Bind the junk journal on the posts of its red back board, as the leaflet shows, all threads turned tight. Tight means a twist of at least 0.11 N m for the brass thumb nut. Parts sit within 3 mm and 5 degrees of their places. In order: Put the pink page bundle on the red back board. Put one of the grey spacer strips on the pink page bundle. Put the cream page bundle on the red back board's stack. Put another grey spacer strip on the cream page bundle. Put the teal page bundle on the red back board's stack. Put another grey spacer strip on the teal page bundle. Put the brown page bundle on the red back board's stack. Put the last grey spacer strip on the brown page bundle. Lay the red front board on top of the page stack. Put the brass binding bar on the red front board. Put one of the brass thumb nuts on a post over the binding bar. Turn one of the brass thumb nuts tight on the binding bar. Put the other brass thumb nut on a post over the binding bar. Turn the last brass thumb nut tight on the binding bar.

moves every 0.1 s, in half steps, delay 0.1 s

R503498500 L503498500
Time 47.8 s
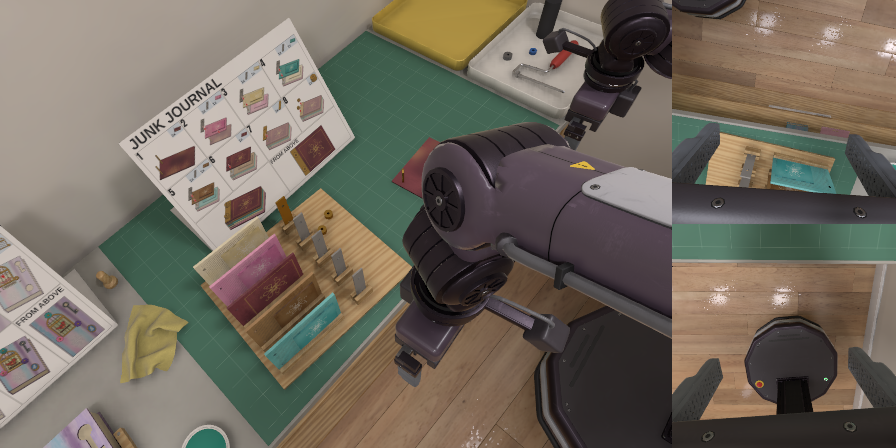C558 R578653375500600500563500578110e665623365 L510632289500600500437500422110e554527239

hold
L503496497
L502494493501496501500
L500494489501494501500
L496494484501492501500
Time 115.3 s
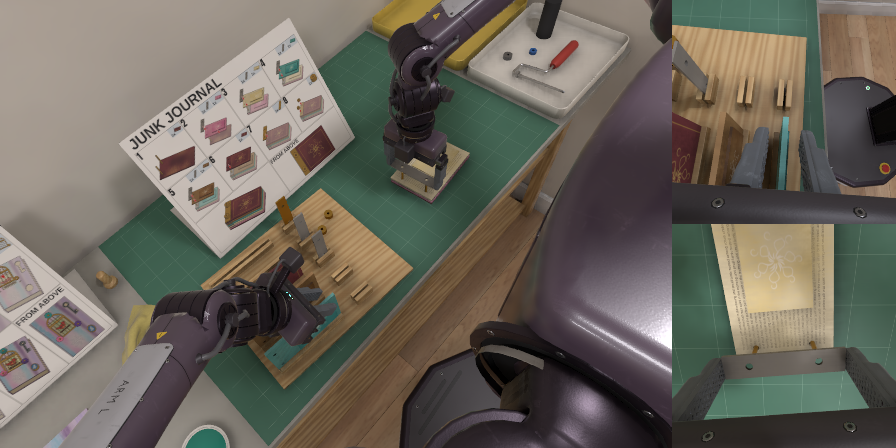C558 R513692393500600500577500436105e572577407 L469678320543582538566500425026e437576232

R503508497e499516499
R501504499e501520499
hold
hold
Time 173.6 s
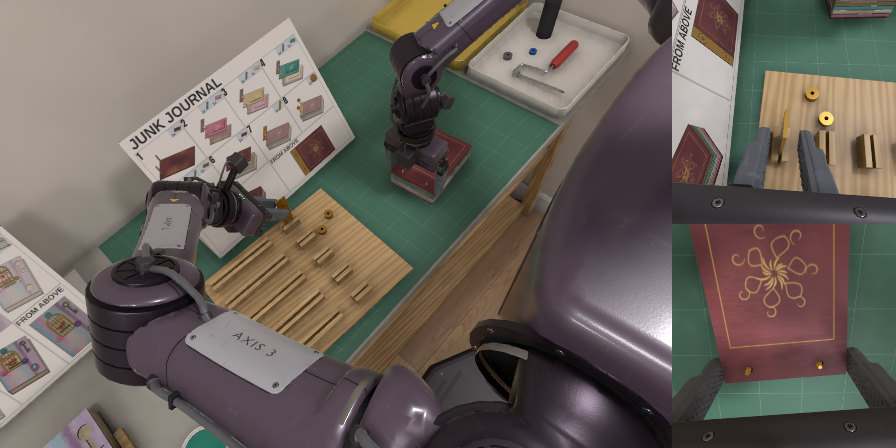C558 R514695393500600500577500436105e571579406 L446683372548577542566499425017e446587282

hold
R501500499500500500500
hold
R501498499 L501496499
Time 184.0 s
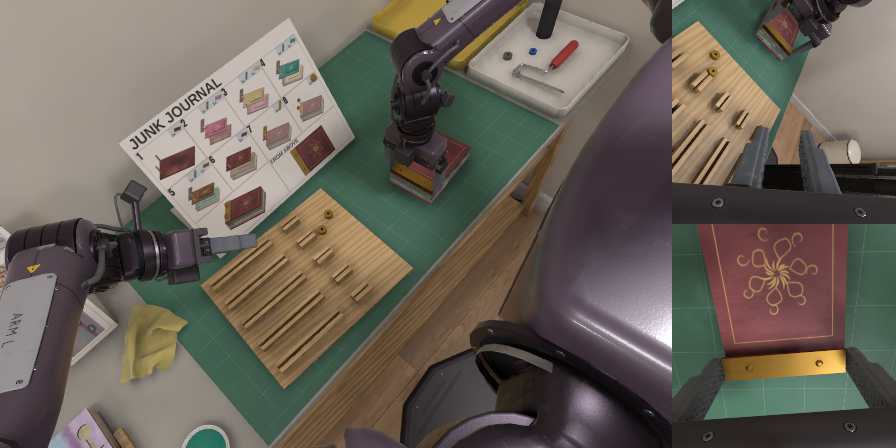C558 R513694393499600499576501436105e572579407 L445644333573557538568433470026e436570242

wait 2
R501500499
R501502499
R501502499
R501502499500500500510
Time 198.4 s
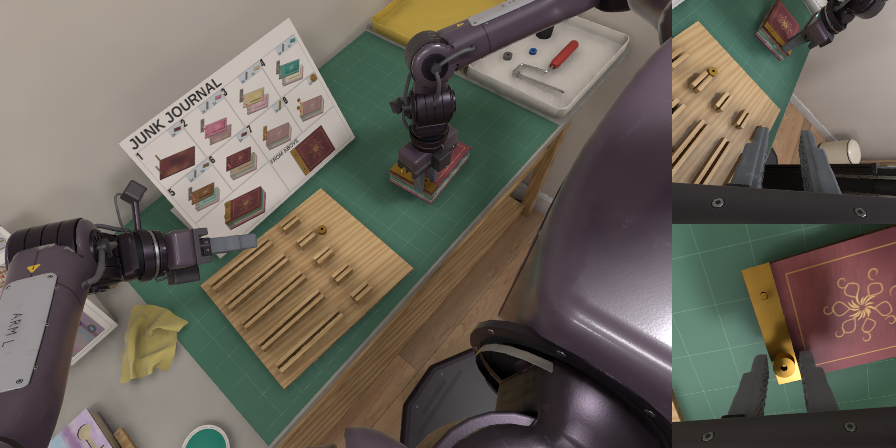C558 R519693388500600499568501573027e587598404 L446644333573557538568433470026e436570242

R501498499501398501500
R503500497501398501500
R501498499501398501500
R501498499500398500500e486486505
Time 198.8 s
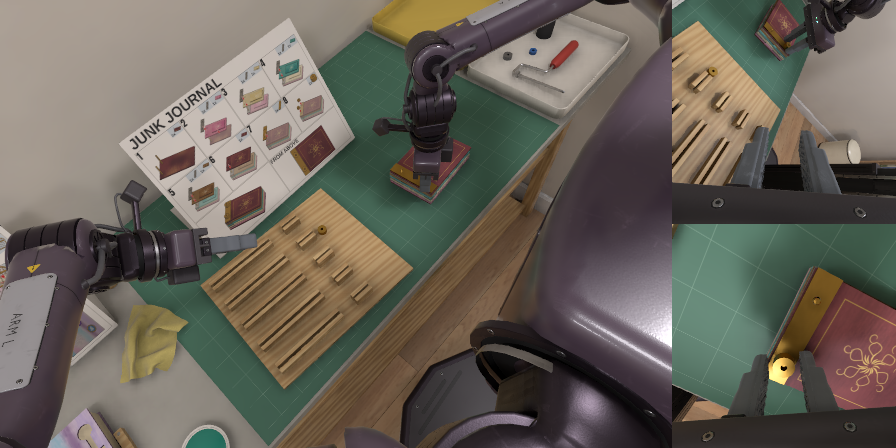C558 R519693388499600500507501600027e586596404 L446644333573557538568433470026e436570242

R501498499501398499500
R501498499503398500500
R501498499501398501500
R503498500500396500500e490484504
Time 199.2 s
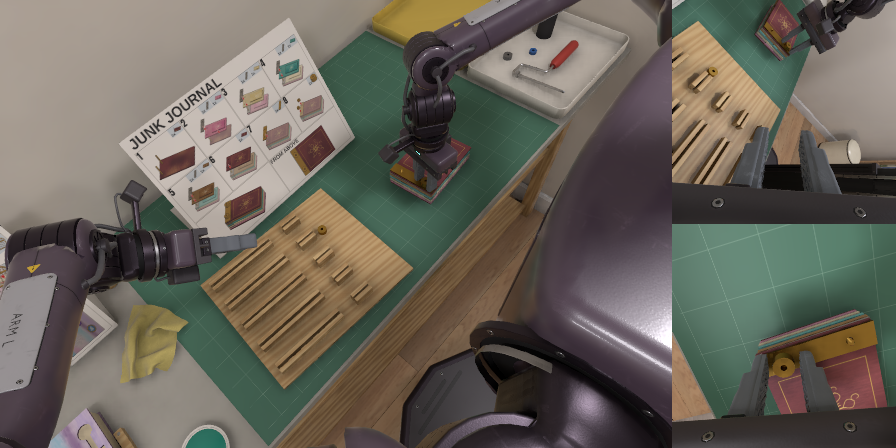C558 R519693388499600500427500569027e585593405 L445644333573557538568433470026e436570242

R504498499500398500500
R500498500501398501500
R501500499500398500500
R501498499500398500500
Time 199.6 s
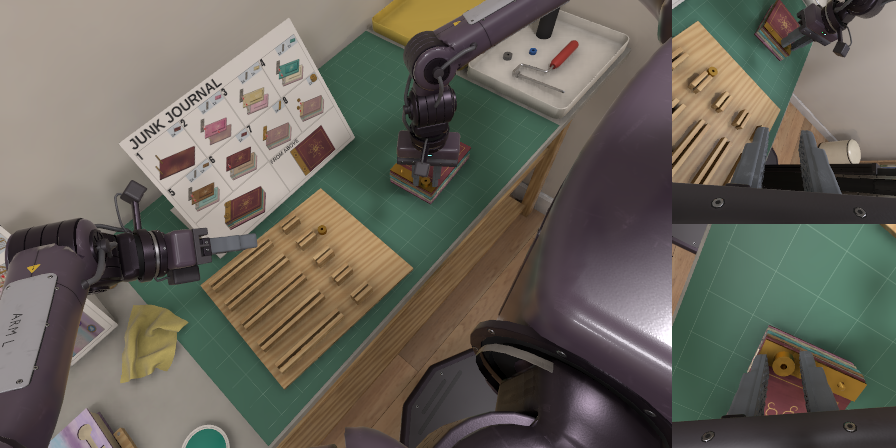C558 R519693388500600499400500497027e583590406 L446644333573557538568433470026e436570242

R501498499501398501500e486486502
R501498499501398501500
R501498499500398500500
R501498499500396500500e486484502
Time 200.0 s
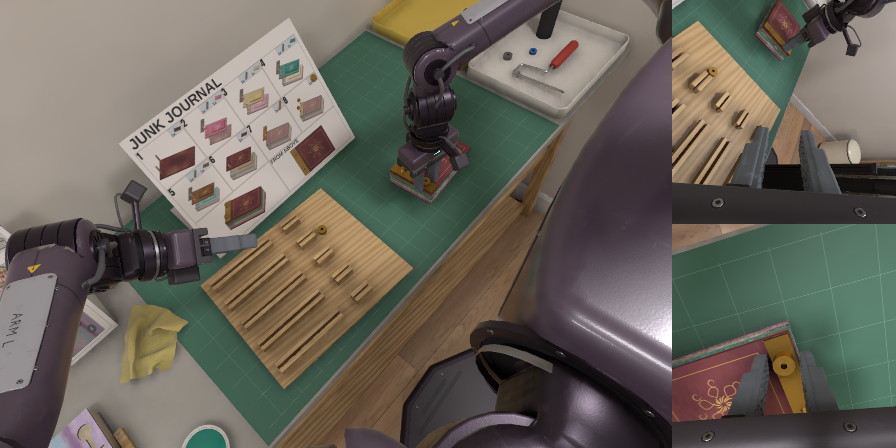C558 R519693388500600499431499427027e581587406 L446644333573557538568433470026e436570242

R501498499501398501500
R501498499501398501500
R501500499500398500500
R501498499500398500500e482482501
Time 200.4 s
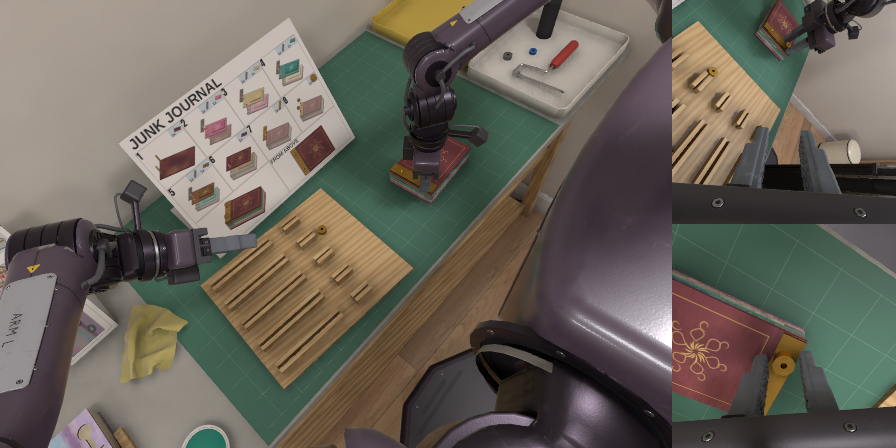C558 R519693388500600500503500400027e579584407 L446644333573557538568433470026e436570242

R501498499500398500500
R501498499501404501500
R503498500500442500500
R501498499500480500500
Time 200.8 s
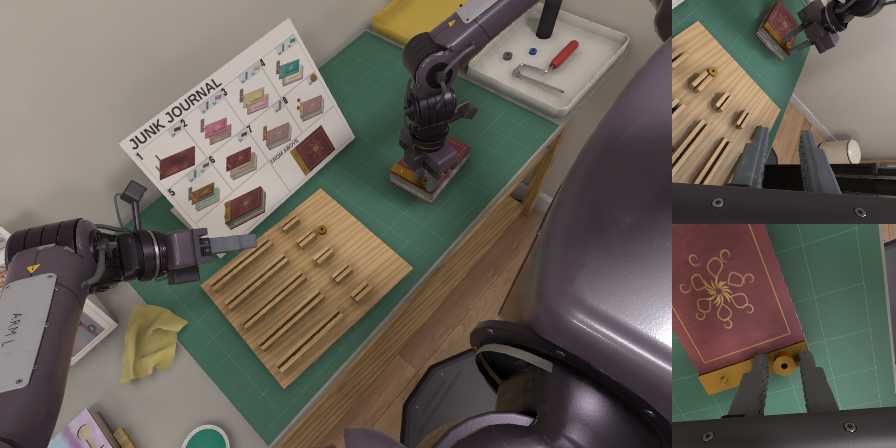C558 R519693388500600500562500422027e577580407 L445644333573557538568433470026e436570242

hold
R501500499500500500473
hold
hold
hold
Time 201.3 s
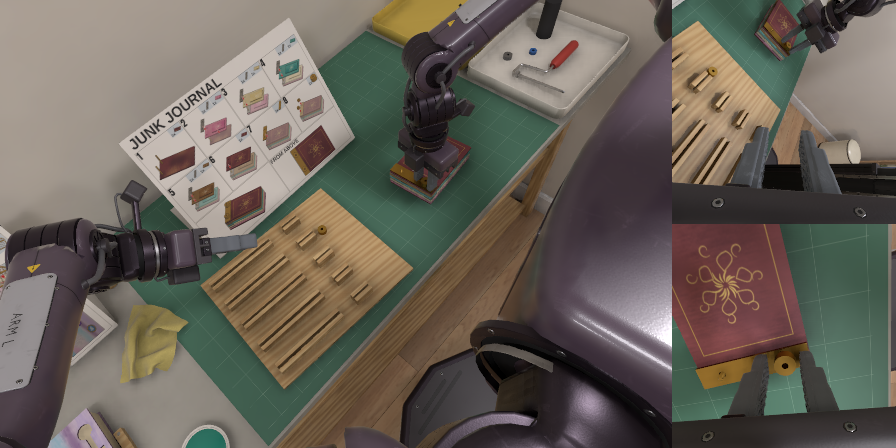C558 R519693388500600500564500423019e577580407 L446644333573557538568433470026e436569242

hold
hold
R501498499500508500500
R501498499500544500500
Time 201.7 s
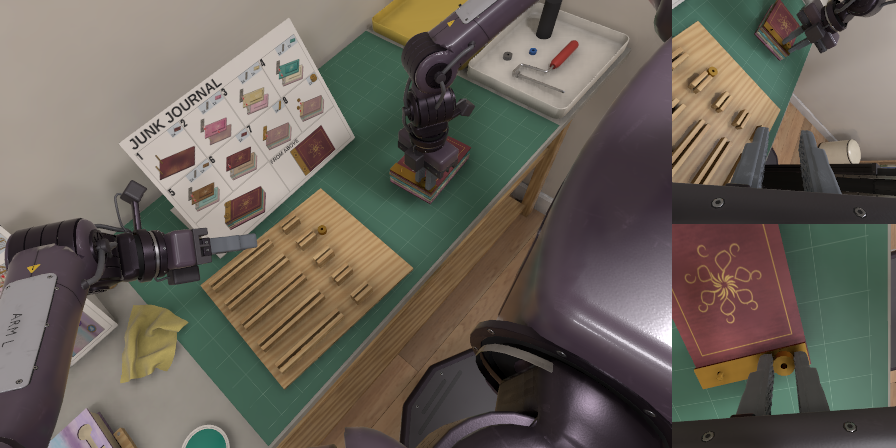C558 R519693388500600500562500421018e577580407 L445644333573557538568433470026e436569242

R501498499500582500500
R501498499500600500500e504516499
R503498497500602500500
R503498497500602500500
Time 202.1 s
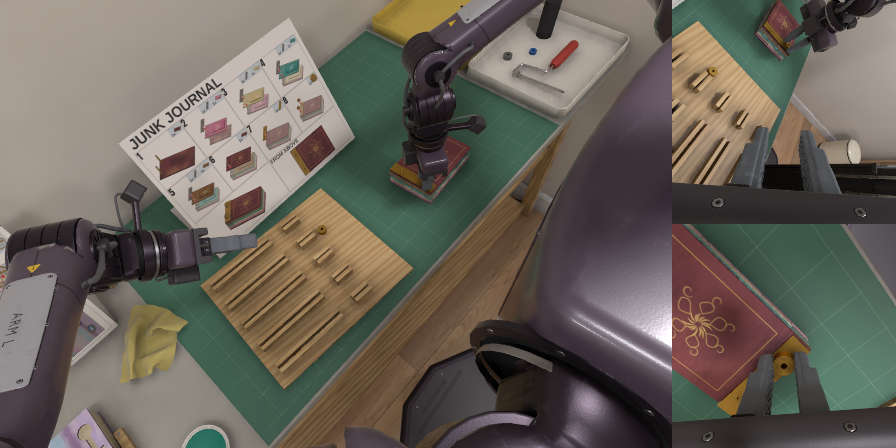C558 R519693388500600500497500400018e579584407 L445644333573557538568433470026e436570242

R501498499500602500500
R501498499500602500500e501510499
R501498499500602500500
R501498499499602501500
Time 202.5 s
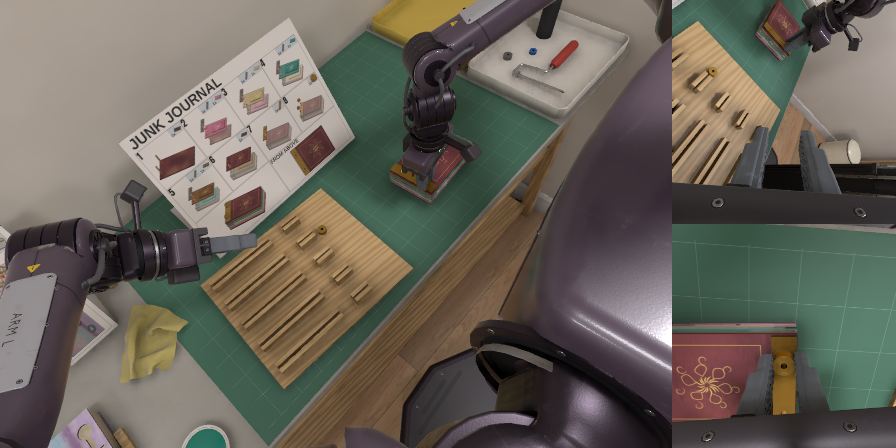C558 R519693388500600500427500431018e581587406 L446644333573557538568433470026e436570242

R501498499499604501500
R501498499500602500500
R501498499500602500500e499510499
R501498499499602499500
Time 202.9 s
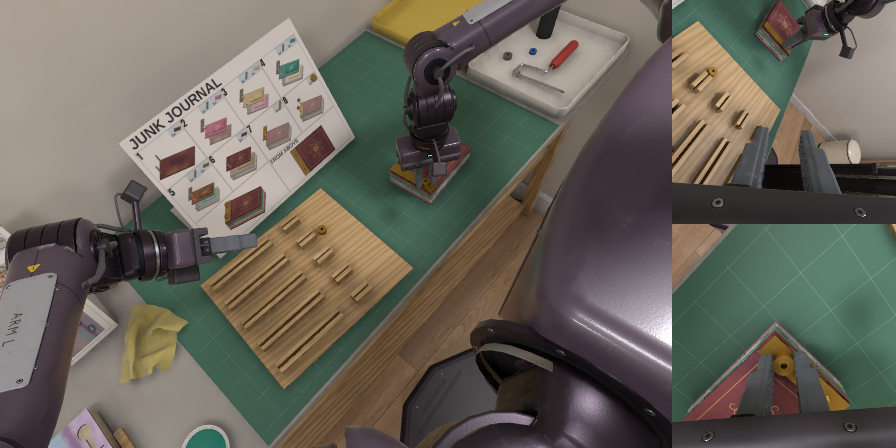C558 R519693388499600500400499493018e583590406 L446644333573557538568433470026e436570242

R501498499499602499500
R501498499500604500500
R501498499500604500500
R501498499500602500500e500510497
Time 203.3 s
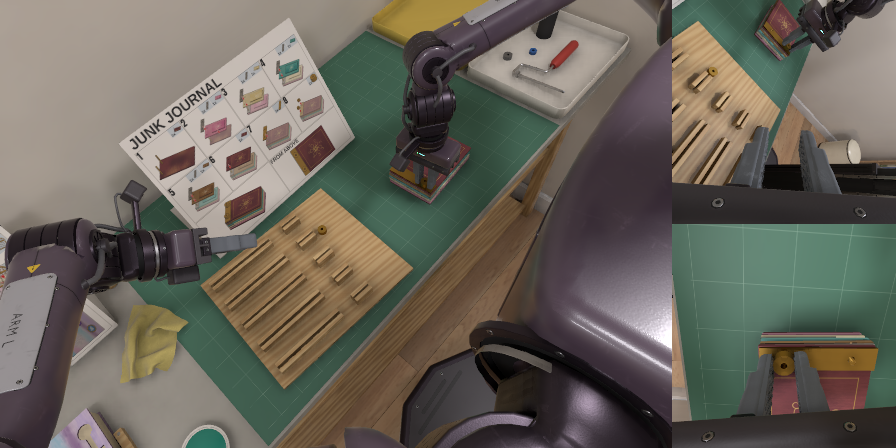C558 R519693388500600500432500573018e584593405 L446644333573557538568433470026e436570242

R501498499500602500500
R501498499500602500500
R501498499500602500500
R501498499499602501500e500508497
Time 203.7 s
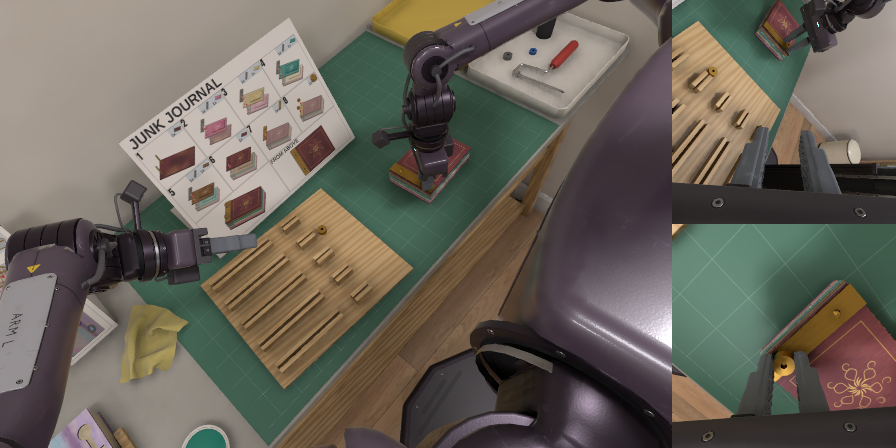C558 R519693388500600500503500600018e586596404 L445644333573557538568433470026e436570242

R501498499499602501500
R501498499500602500500
R501498499499596499510
R501498499500560500500
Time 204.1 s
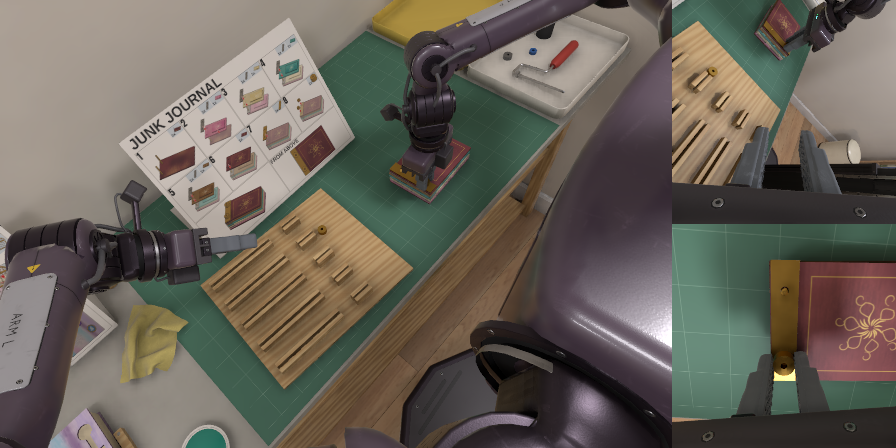C558 R519693388500600500571500570018e587598403 L446644333573557538568433470026e436570242

hold
hold
hold
hold
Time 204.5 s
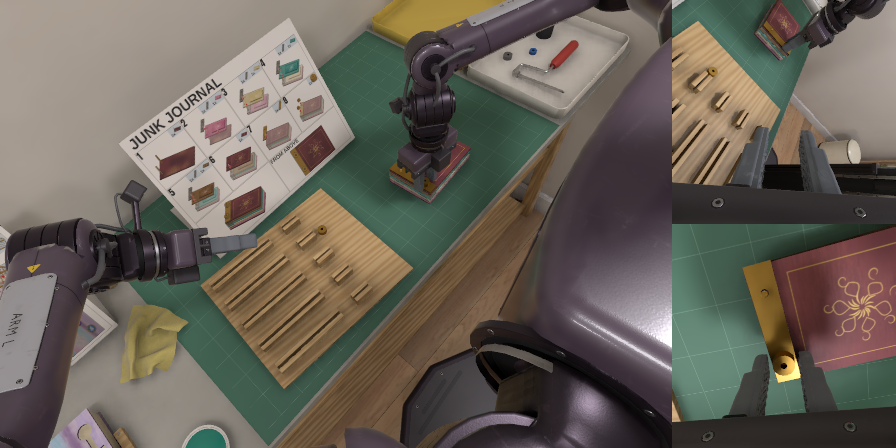C558 R519693388500600500577500563028e587598403 L446644333573557538568433470026e436570242

hold
hold
R501498499500456500500
R501498499500414500500e491486505
R501498499500400500500
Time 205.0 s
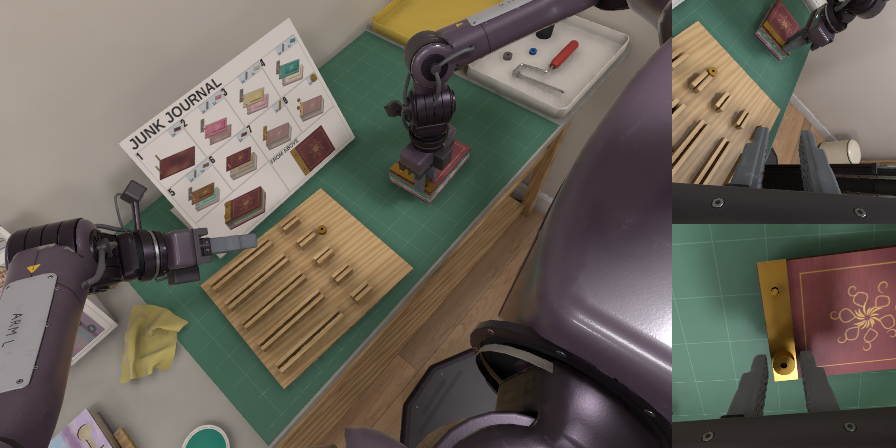C558 R519693388500600500561500580028e587598403 L446644333573557538568433470026e436570242

R503498500500398500500
R501500499500396500500
R501498499501398501500
R501498499501398501500e487486504
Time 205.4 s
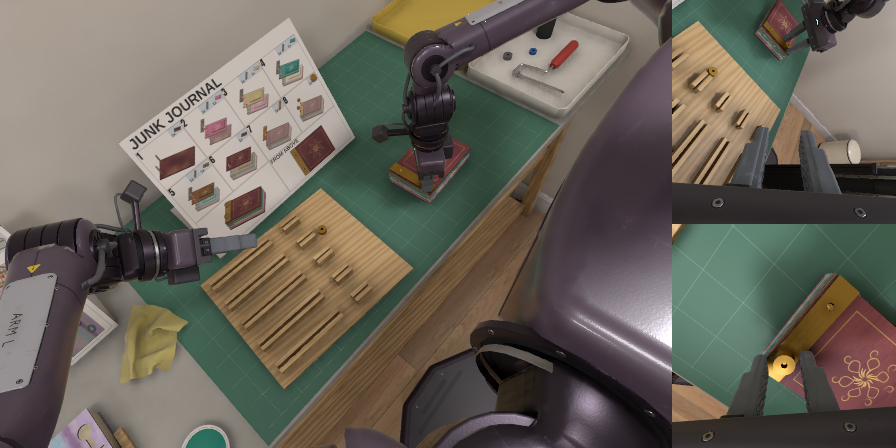C558 R519693388500600500487500599028e586595404 L446644333573557538568433470026e436570242

R501498499500398500500
R501498499500398500500
R501498499501398501500
R501500499501398501500
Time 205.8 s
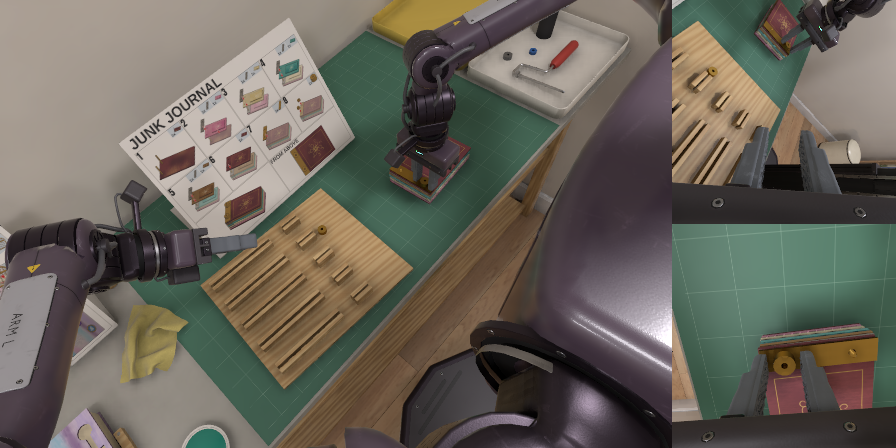C558 R519693388499600500415500553028e584592405 L445644333573557538568433470026e436570242

R501498499500398500500e484484504
R501498499500398500500
R500498500501398501500
R501500499501398501500
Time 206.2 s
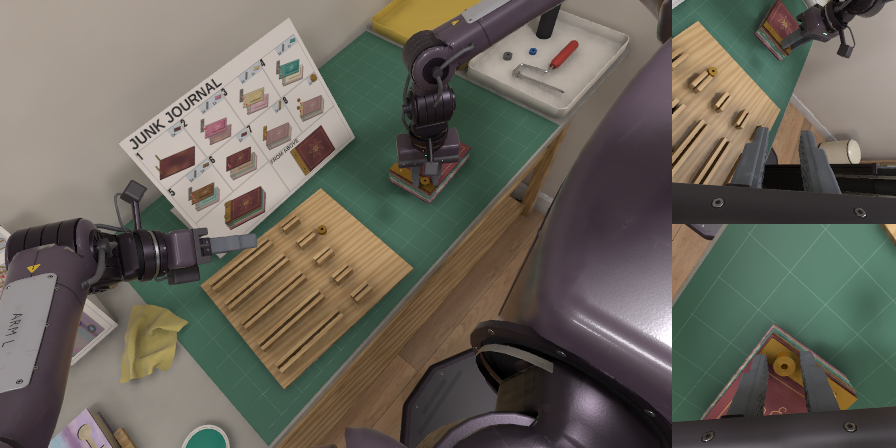C558 R519693388500600499402499478028e582589406 L445644333573557538568433470026e436570242

R501498499501396501500
R501498499500396500500e484480504
R501498499500398500500
R500498500501398501500
